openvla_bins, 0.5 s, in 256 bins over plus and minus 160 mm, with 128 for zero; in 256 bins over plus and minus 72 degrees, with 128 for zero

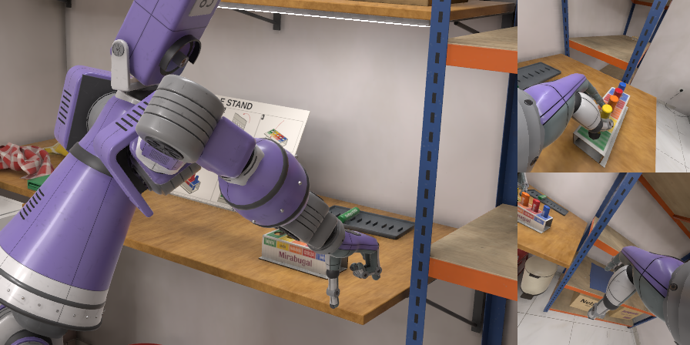R 166 196 1485, 17 90 41, 75 -38 53, 61, tips 15 -5 125, 15 98 125, 6 44 74, -10 40 66. L 74 116 1917, 7 87 -48, -99 1 -13, 15, tips 15 -26 125, 15 -68 126, 7 -43 71, -10 -40 64. Base. Camera 1561, 2 -96 -27

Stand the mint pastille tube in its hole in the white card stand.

128 128 128 128 128 128 162 128 128 128 128 128 128 128 128 128 128 128 128 130 104 125 131 130 128 39 128 128 128 128 128 128 127 128 129 128 128 129 128 128 128
